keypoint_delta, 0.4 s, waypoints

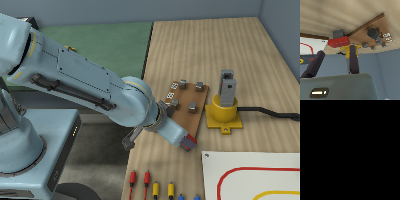R 16 476 443, 44 83 35, -62 0 79, 66. Base. Camera 1365, -5 64 76, 100 9 0

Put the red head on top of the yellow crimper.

R517524510499500504495500502 B500500500
